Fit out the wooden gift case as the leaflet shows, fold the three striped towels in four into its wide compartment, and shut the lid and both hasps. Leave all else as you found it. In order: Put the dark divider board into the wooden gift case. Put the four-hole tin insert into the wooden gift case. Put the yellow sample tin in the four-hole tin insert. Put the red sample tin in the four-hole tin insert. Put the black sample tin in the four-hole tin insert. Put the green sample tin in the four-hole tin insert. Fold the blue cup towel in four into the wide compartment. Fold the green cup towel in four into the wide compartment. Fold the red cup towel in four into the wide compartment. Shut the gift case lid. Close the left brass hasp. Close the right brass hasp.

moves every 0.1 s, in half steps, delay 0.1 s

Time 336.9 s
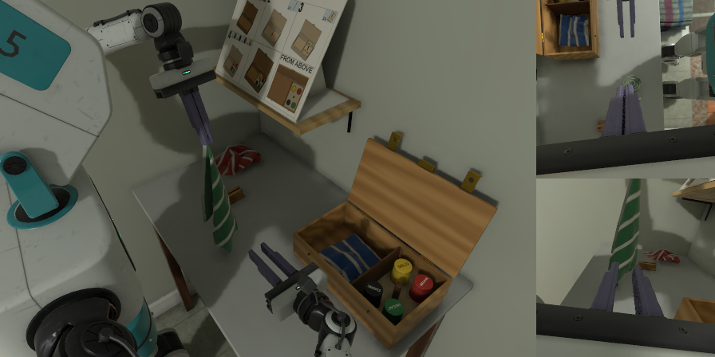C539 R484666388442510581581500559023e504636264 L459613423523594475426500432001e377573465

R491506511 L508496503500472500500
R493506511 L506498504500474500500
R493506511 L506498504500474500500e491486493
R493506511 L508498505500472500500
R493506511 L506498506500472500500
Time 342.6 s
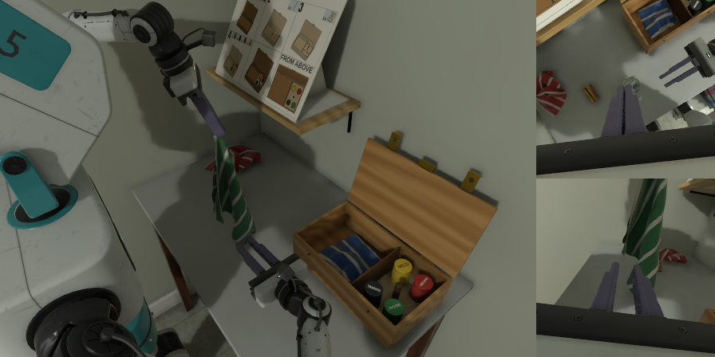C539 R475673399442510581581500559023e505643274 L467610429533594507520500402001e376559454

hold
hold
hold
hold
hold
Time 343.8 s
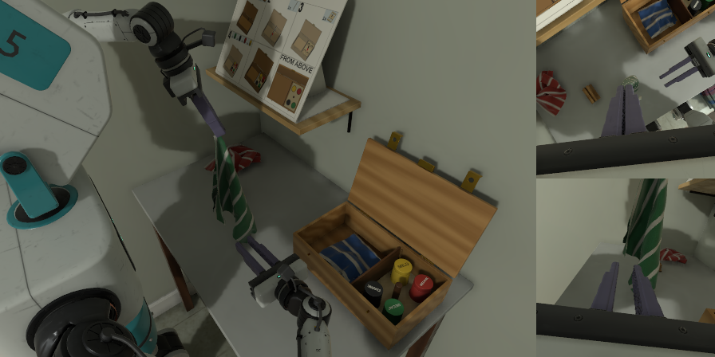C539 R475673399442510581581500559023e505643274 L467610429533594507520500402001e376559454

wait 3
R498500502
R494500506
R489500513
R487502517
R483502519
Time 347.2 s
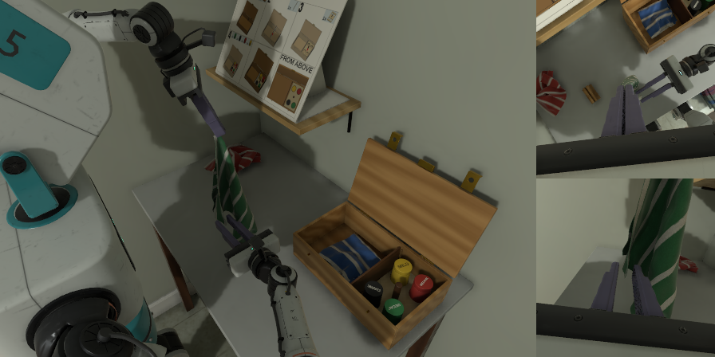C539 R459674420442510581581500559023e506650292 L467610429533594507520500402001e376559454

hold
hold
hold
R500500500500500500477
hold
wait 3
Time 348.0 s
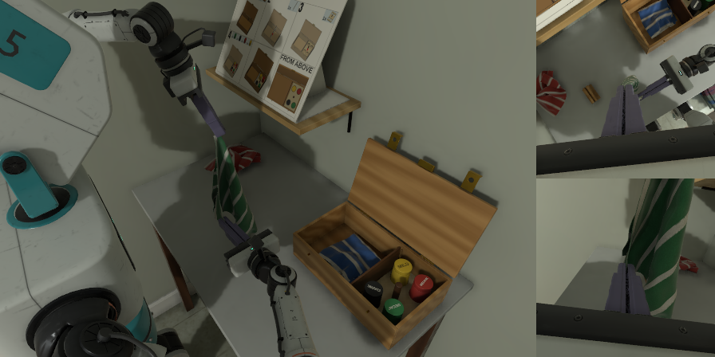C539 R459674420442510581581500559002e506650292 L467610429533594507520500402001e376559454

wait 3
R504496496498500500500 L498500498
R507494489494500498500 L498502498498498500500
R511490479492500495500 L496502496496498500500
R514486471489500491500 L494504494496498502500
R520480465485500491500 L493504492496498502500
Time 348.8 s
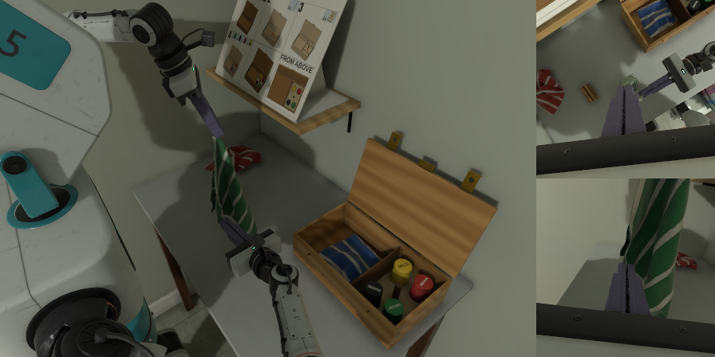C539 R461672416442516580581500558002e508645290 L466610428533594505521498402001e376559455

R521478460483498489500 L491504491494498502500
R523476458483498487500 L491504491492498503500
R523476456483500489500 L491506493492498503500
R523476456481500489500 L491506493494496502500
R521476457481498487500e503420478 L491504491494496502500
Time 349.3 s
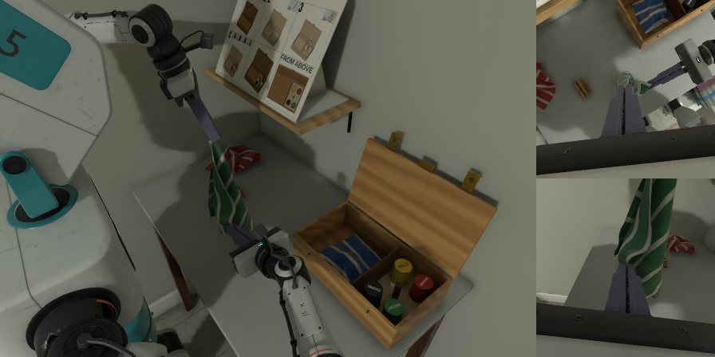C539 R467666405445534576581500558002e513625282 L464612426531595501523493403001e375560456

R521476457483498487500e498424476 L491504491494498502500
R521476457483498489500e492430472 L489506493494498502500
R521476459481498487500e490436475 L489508491492498503500
R519474459479500485500e487440479 L489508489492496503500
R519472457477500485500e485440481 L489510489494496504500
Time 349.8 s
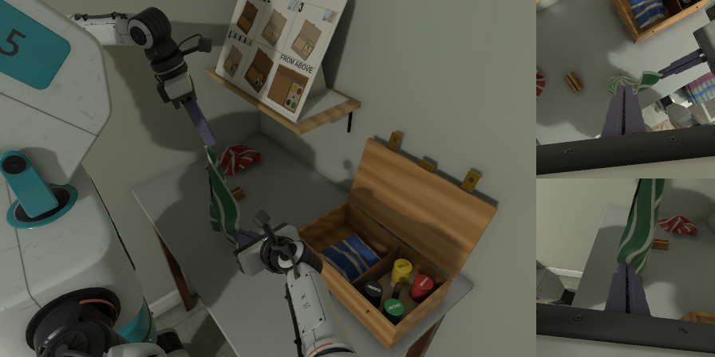C539 R474659393450553569581500559002e512605275 L461613423529596495526488404001e374561457

R517472457477498483500e483442485 L487514487494496504500
R515472457475498484500 L487516487492496505500
R513470457475500484500 L485516487492496505500
R515468457475500482500 L485516487492494505500
R517470455475498482500 L487518485492494507500e496500500
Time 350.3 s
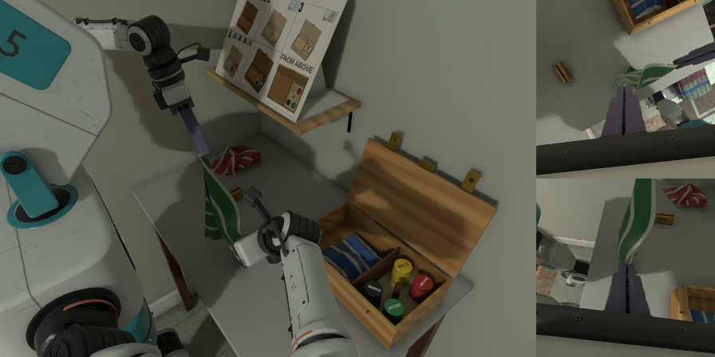C539 R479651381461574555581500558002e507590270 L457617419525596490530483406001e373563458

R515470457475498484500 L487518485492496507500
R515468459473500484500 L487516485494496504500
R512468463473500482500 L487518487494496504500
R510470467473498482500e481444523 L485518487494496506500
R508474473473498482500 L487520487494496506500
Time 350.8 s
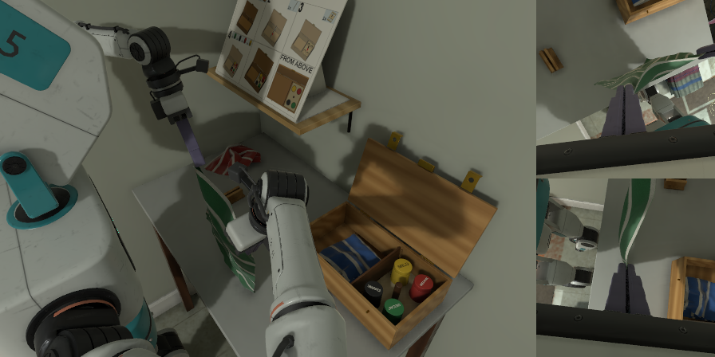C539 R483642369475590535581500558002e503579271 L454622415521597486535479409001e373563459

R506474476473500480500 L487522487494496506500
R504472476473500480500 L487522487494496506500
R505472478473500482500 L485520487494496506500
R503476480475500484500 L487518489496496504500
R503480484479500485500 L491516493496496504500
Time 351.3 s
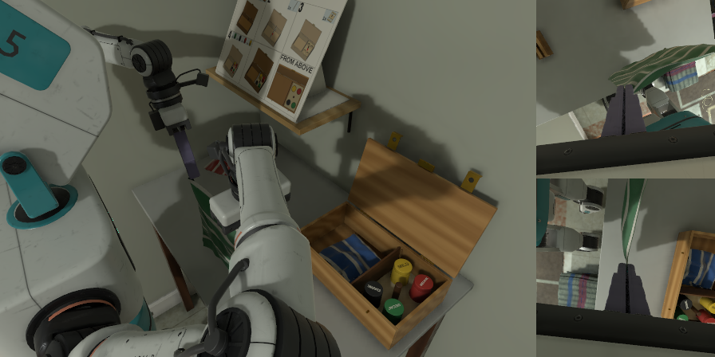C539 R485635363493599510581500558002e497564280 L450628412516597482540477411001e373565460

R503486488485500491500 L493512492
R503490492492500495500 L496508494498498502500
R502494496496500496500
hold
hold
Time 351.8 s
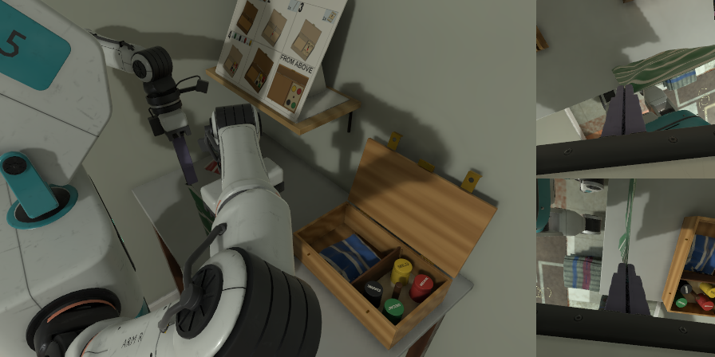C539 R485632360500600500581500558002e494559286 L449630410514597480542476413001e374566460

R500502500
hold
hold
hold
hold
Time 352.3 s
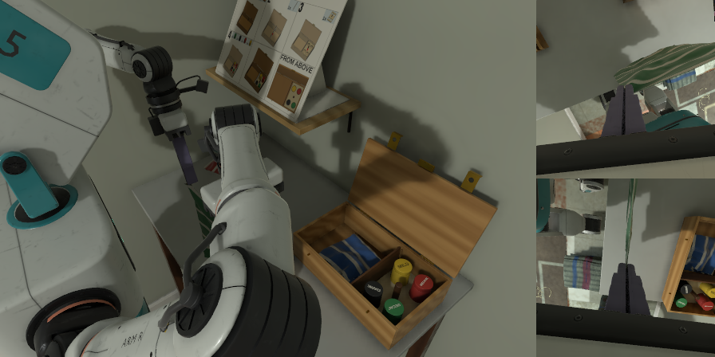C539 R485632360500600500581500558002e494559286 L449630410514597480542476413001e374566460

hold
hold
hold
hold
hold
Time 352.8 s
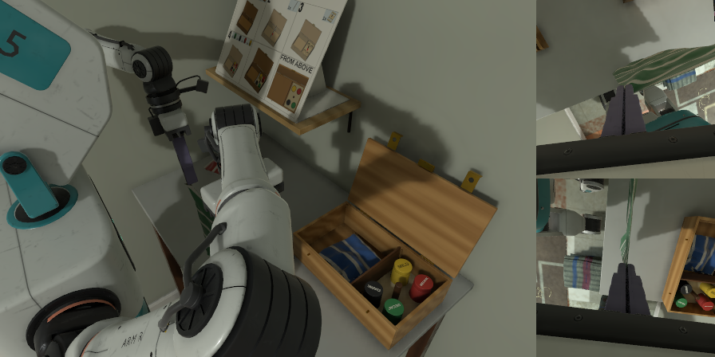C539 R485632360500600500581500558002e494559286 L449630410514597480542476413001e374566460

hold
hold
hold
hold
hold
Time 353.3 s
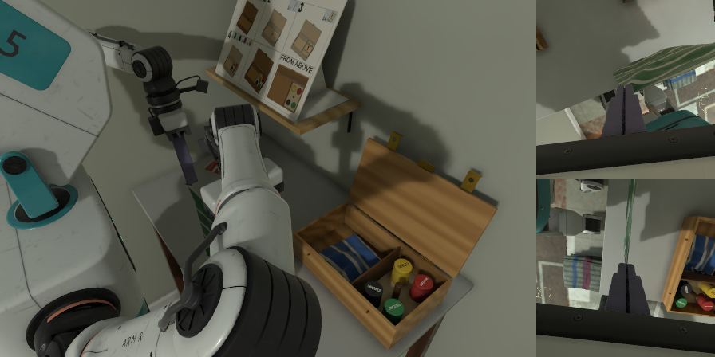C539 R485632360500600500581500558002e494559286 L449630410514597480542476413001e374566460

hold
hold
hold
hold
hold
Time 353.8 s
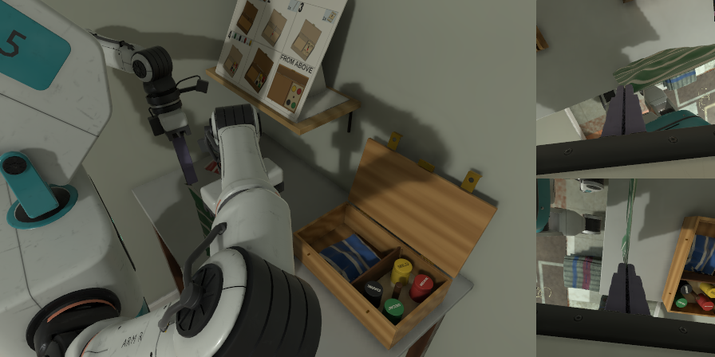C539 R485632360500600500581500558002e494559286 L449630410514597480542476413001e374566460

hold
hold
hold
hold
hold
hold
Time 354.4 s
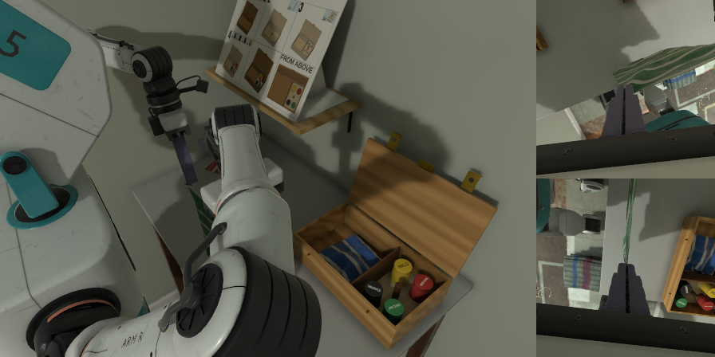C539 R485632360500600500581500558002e494559286 L449630410514597480542476413001e374566460

R498504498
R496508496 L498504498
R494516494e498498498 L498506496
R492522495 L498508498
R494526496 L500512500
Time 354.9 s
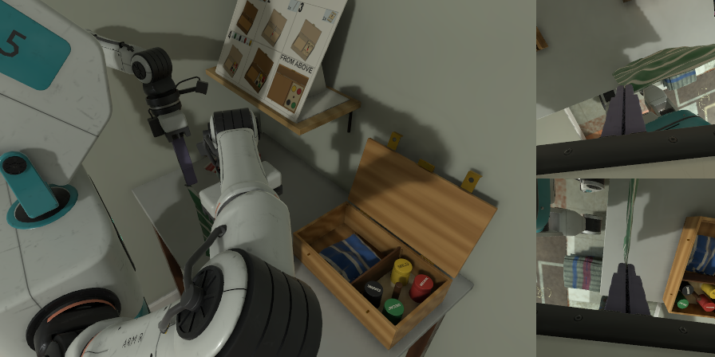C539 R485634359500600500581500558002e494559285 L449631410514597480542476413001e374566460

R498526500 L504514504
R508524505 L513514507e506498498
R517520511 L519516513
R523518517 L523516517
R527518520 L527516520
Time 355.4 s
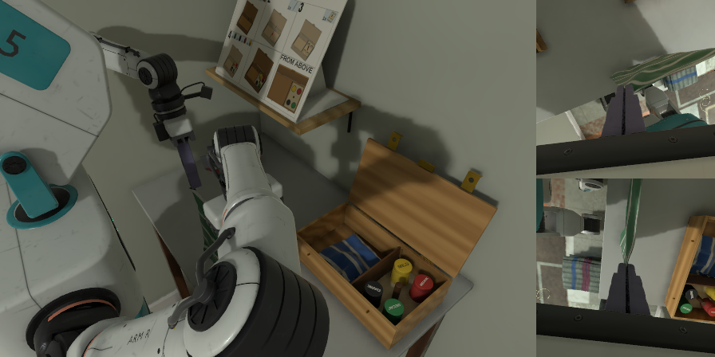C539 R485640360500600500581500558002e496560287 L451635411514597480542476413001e375566461

R529516520 L530516522
R529516520 L529516520
R529516520e507504522 L527516518
R527516520e505504520 L527516520
R525518520e507508520 L527518520
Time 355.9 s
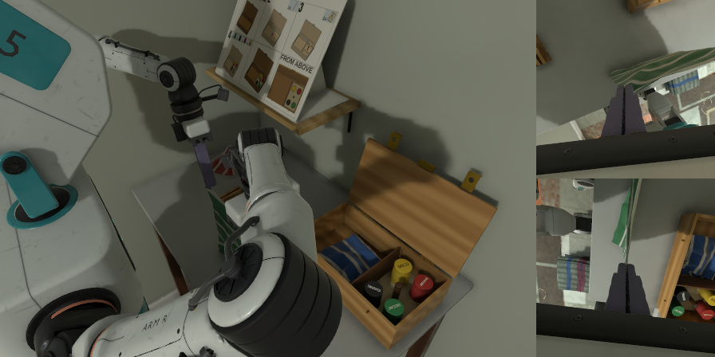C539 R493645366500600500581500558002e499562293 L458639417514597480542476413001e381569462

R525520518e509510519 L525520518
R525522516e511510517 L525522516
R523524517e511512517 L523526517
R523526517e509512519 L523526517
R523526517 L523526517
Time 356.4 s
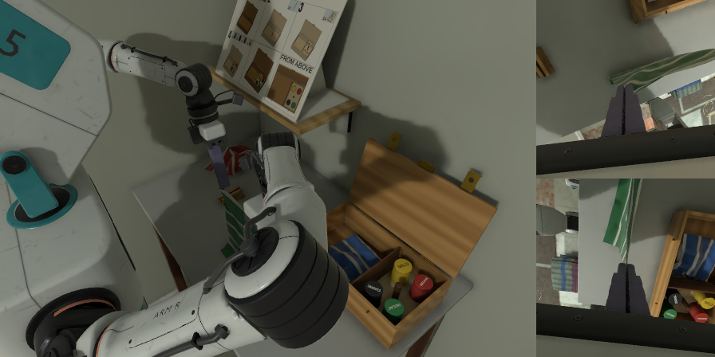C539 R500651371500600500581500558002e501565298 L465645422514597480542476413001e386572462

R523526515 L523526515
R523528515 L521528515
R521528517 L521528517
R521526517 L523526517
R523526515 L523526515e518508497
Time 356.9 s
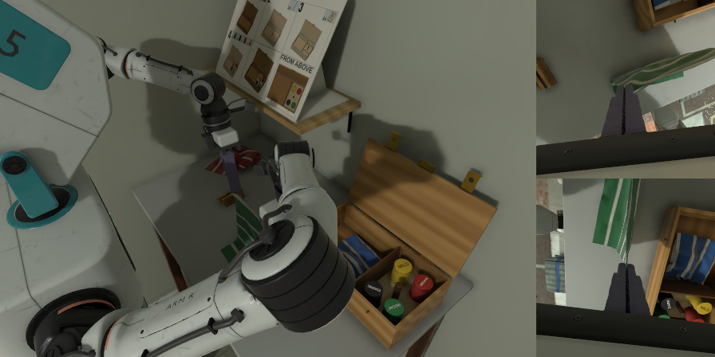C539 R506659375500600500581500558002e504569304 L472653427514597480542476413001e391576463

R523528515 L521526515
R521528517e517532515 L521526517
R521526517e517532513 L523528517
R523526515 L523528517
R523526517 L521526515
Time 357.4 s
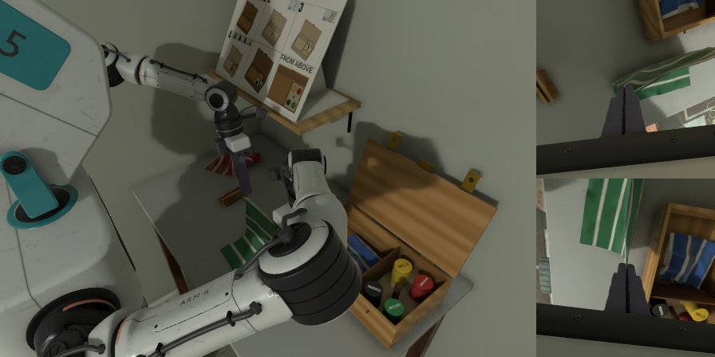C539 R512666380500600500581500558002e508576308 L478660431514597480542476413001e397580463

R521524515 L519524513502500498500
R517520511 L517520513
R511514507 L513514509
R506508506 L508508505
hold
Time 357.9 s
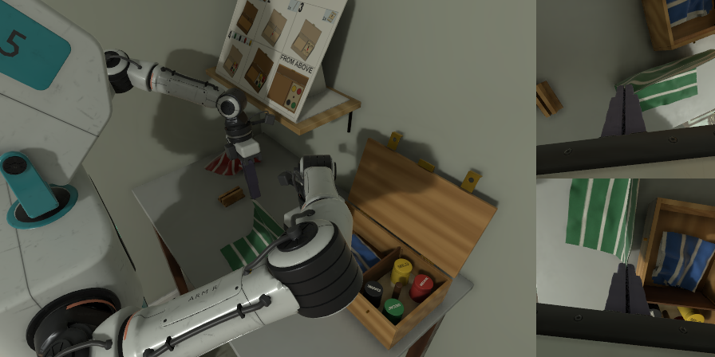C539 R517672383500600500581500558002e509581313 L483667435514597481542476412001e401584463

hold
R500500500
hold
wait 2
R498502498502500498500 L498502498
R494504494504502494500 L496504496
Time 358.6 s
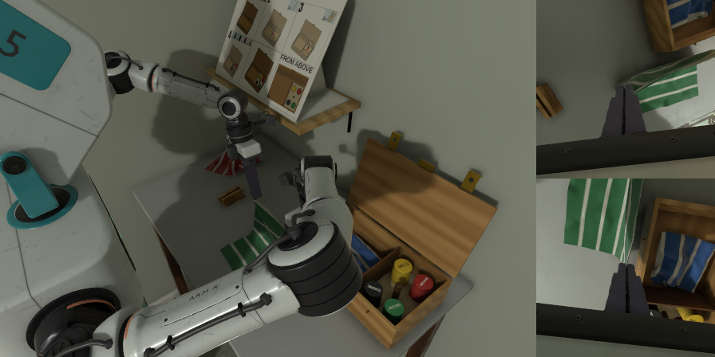C539 R518672384500600500581500558002e509581313 L483667435515597481542476412001e401584463

R489504491507504487500e500490474 L492508495504498496500
R485504487511506481500e502494464 L490510495506496494500
R479506483515508477500e503500460 L487512493505496492500
R477508483516508475500e501498462 L485516491505496492500
R475508484516506475500e498494474 L483516487503496492500
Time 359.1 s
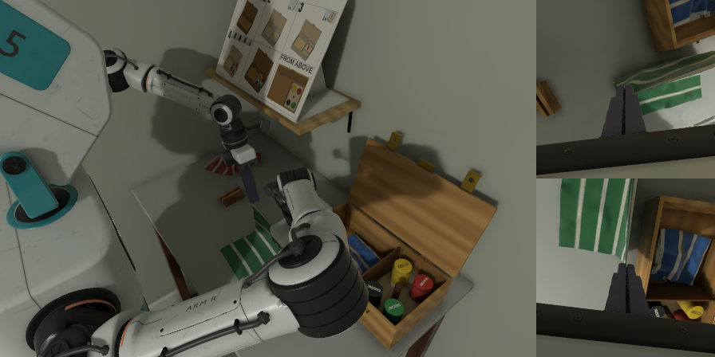C539 R514674381514599508583484554002e509580305 L481669433519597485543478412001e398583464

R473512480513506479500e501502482 L479518487504496494500
R469516480509506485500e507516487 L475520486504498496500
R469520480505504492500 L471526484
R469524482504502496500 L469526482e485514513
R467528480 L467526482e485518515
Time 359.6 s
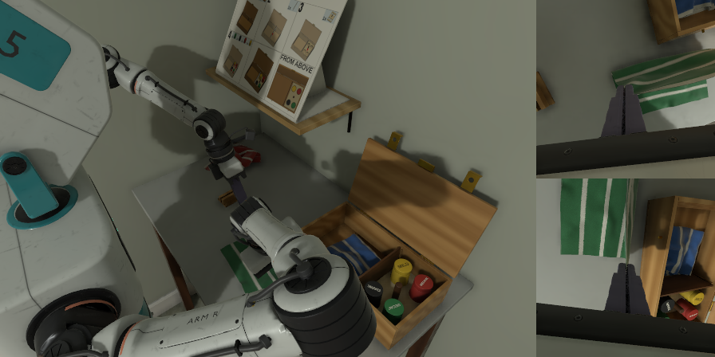C539 R506678376531593518581464547002e510581301 L475675429524596488544478413001e394581465

R467528480 L467528482500498500500e487520513
R469528482 L469528482e487526515
R473528486 L473528484500500500500
R475526488 L477528487
R479526487 L479530487
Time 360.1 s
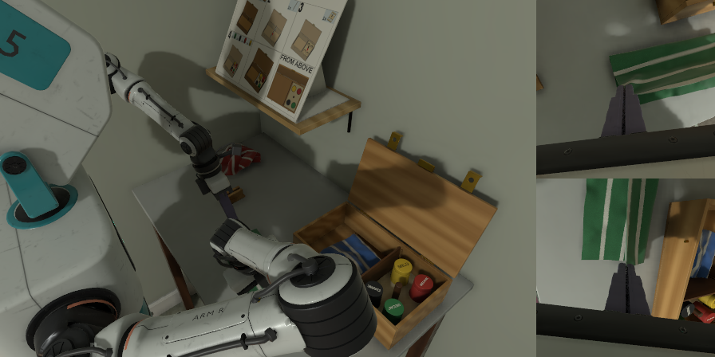C539 R498685371532593519581463546002e512584304 L466682424525596489544478413001e391587468

R481526487 L481528489e497522508
R483526489 L481528489e495532512
R483524491 L481528491
R483522491 L483526491
R485520491e505528508 L486524493
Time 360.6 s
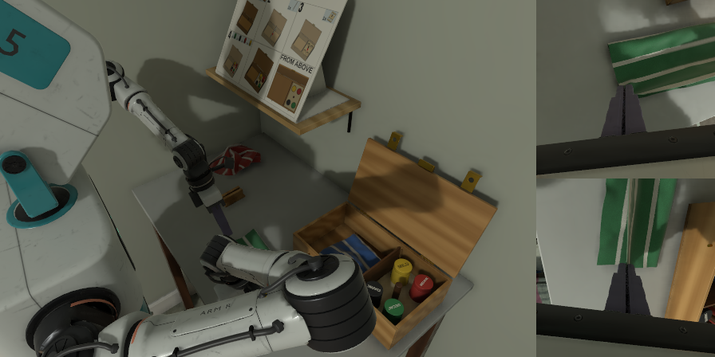C539 R492692368532593519581463546002e513589307 L461690421525596489544478413001e390592470

R489518493e506534502 L489520493
R492518495e506532500 L492520495
R492516497e504522504 L492518497
R494512496500500498500e503514508 L492514497e496518506
R496508496 L496510496e493522509
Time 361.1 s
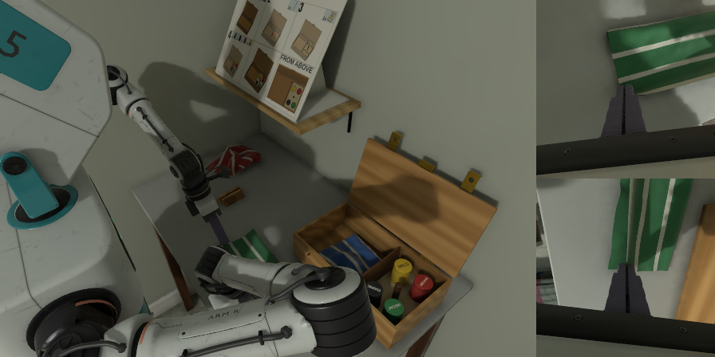C539 R489697366532593519581463546002e515596308 L458696420525596489544478413001e391596471

R496506498 L496508498e496520504
hold
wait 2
R500500500 L500500500
R500502500 L498502500
R500504498 L496506498
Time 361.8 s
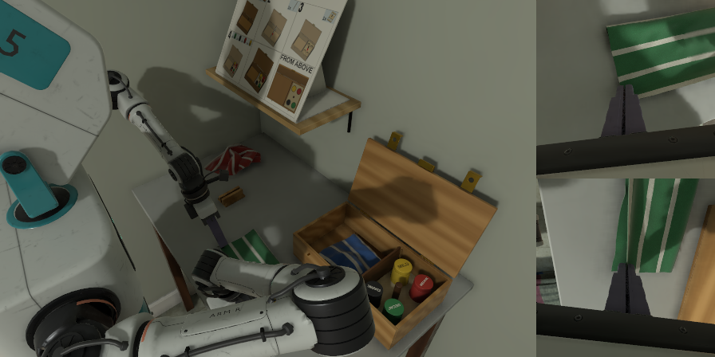C539 R488699365532593519580463546002e515598310 L457698419525596489544478413001e390599472

R498504498 L494508496
R498504498 L494508496
R498506498 L494508496
hold
R500502500 L498504498
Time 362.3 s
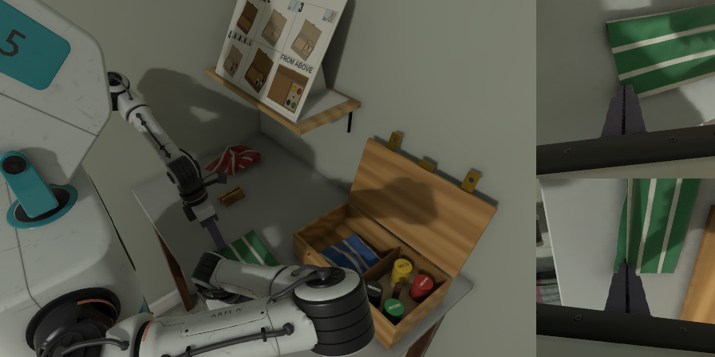C539 R488700365532593519580463546002e515599310 L455700418525596489544478413001e390600472

hold
hold
hold
R500500500500500500524 L500500500500500500525
hold
hold
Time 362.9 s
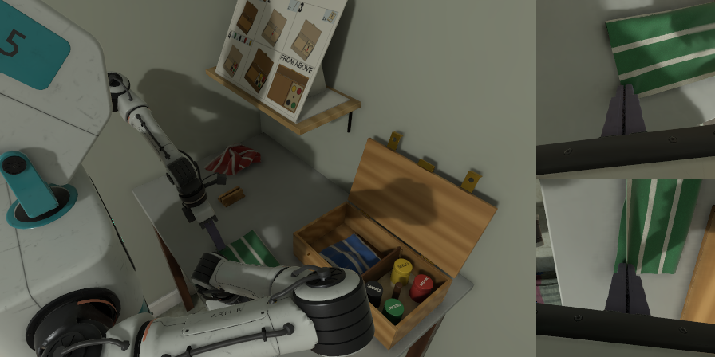C539 R488700365532593519580463546006e515599310 L455700418525596489544478413001e390601472

hold
hold
hold
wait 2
R498494500500502502504 L500494500500500500504
R496486498 L500486500
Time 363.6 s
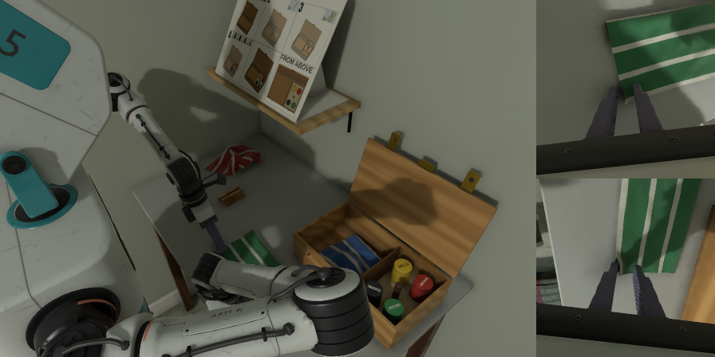C539 R488700365532593519581463546026e515599310 L455700418525596489544478413026e390601472

R496476498500506504500 L498476500
R496470498500510506519 L498470498502500500519
R496468502501514508500 L500470494
R500470506499520510500 L503472492504500502500
R507478514497524512500 L505478490506498502500
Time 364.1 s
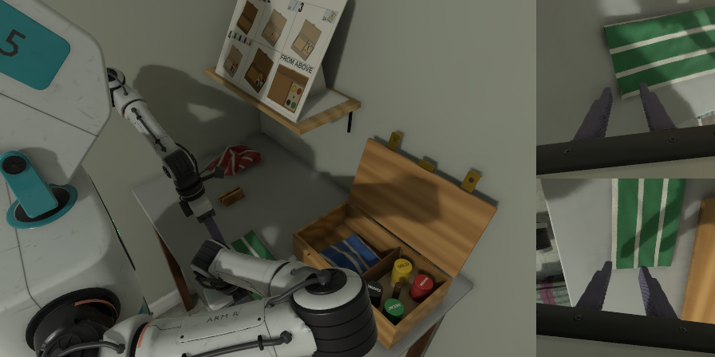C539 R487693365529594516586467538045e514595307 L455693417525596490544479413045e389597472

R513484517497528512500 L509486485506498502500
R513488519497530512500e498494506 L509492485506498504500
R513490521497530512500e499492508 L509492485506498504500
R514490523497528514500e499496508 L509492485506498504500
R513490521497528514500 L511492485506498502500
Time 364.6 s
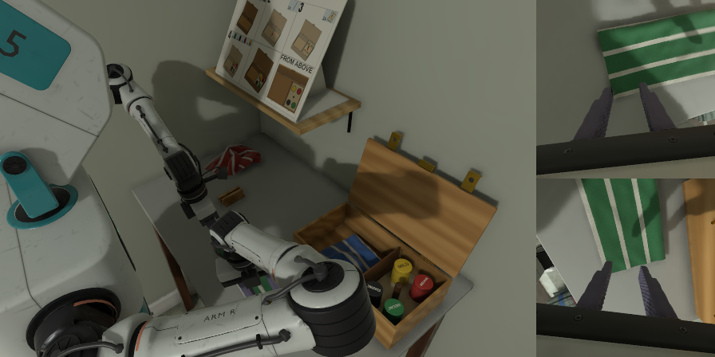C539 R490689370520598506597480514045e514592308 L457689413522597496546486413045e396594468

R513490521499530514500 L511494485506498502500
R513490521499530512500 L509494485506498504500
R513490521497530512500 L509492485508498503500
R513490521497530512500 L509492485508498503500e532482476
R514490523497530514500 L511492485506498504500e530484476
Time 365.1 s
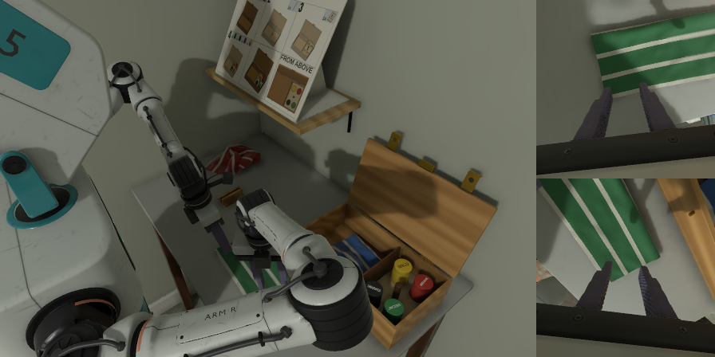C539 R494686376507600499599493485045e514594310 L460687409519598503548493413045e406591463

R512490523497530514500 L511494485506498504500e529488478
R510492523497530512500 L511496485506500502500
R510494525497530508500 L511496483504500502500
R506500528496530506500 L513500479502498502500
R502506528496530506500 L517504477
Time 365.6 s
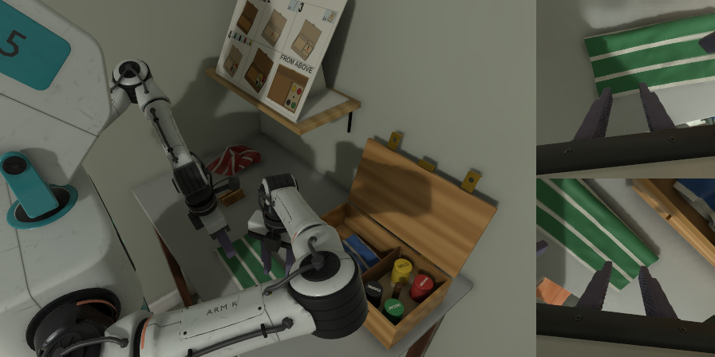C539 R497684383495600495590503457045e514596314 L463686405517598509550499413045e414588457

R498510530494532504500 L520506475502500500500
R498512532494532502500 L520508473
R496514534494532502500 L520510473
R496514534494532504500 L520508473
R496514532494532504500 L520508473
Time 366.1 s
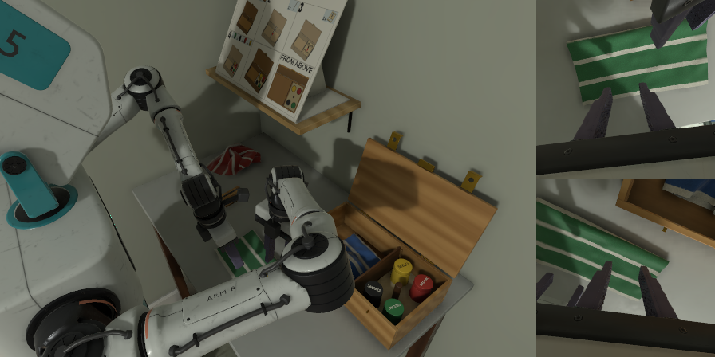C539 R496687392489599492573503432045e512599324 L469688398516598510550500413045e422590450

R496514530494530502500 L520508473
R496512528496528500500 L519508477e520502477
R498510526496524502500 L515508481
R499506518498516502500 L509504485
R499504512500510500500 L507502489
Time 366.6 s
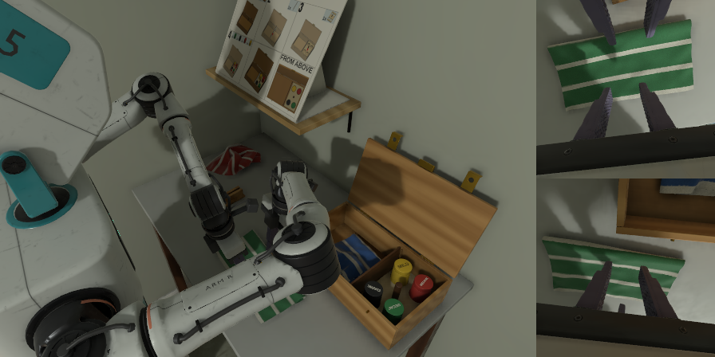C539 R495690399483598490553501415045e509603333 L474690391516598510550500413045e428591444

R498502506500506500500
hold
hold
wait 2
R500504500 L500504500
R500508500 L500508500
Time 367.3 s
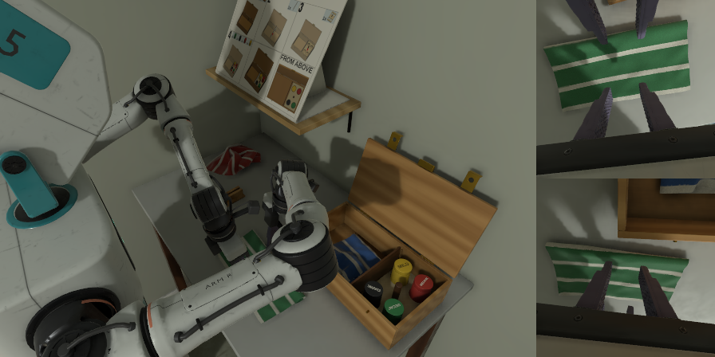C539 R495690400483598491550501413045e508603334 L474690391517598510550500413045e429592443

R498514500 L500514498
R496518502 L500518498
R496522502 L498522498
R496524502 L498526496
R496526502 L498526498
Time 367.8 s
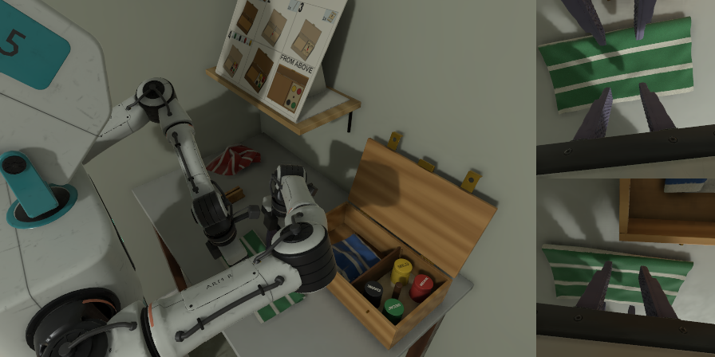C539 R494695401483598491550500413045e508605335 L474694390517598510550500413045e430595442

R498524502 L500524498
R498520502 L500520498
R498516502 L500516500
R500512500 L498512500
R500510500 L500510500
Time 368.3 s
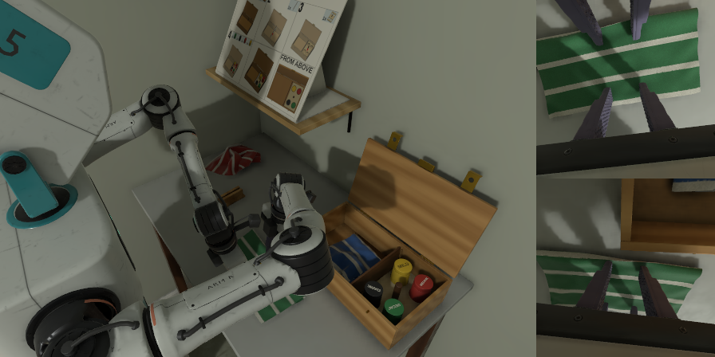C539 R493701401483598491550501413045e507609337 L474701390517598510550500413045e432599442

R500508500 L500508500
R500506500
hold
L500506500
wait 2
R500504500500500500494 L500504500500500500494
hold
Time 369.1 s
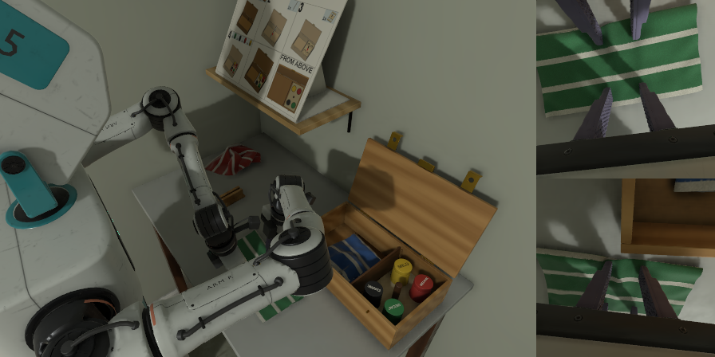C539 R493702401483598491550500413045e507610337 L474702390517598510550500413045e432599442

hold
hold
hold
hold
R500504498500500500495 L500506500500500502494
hold
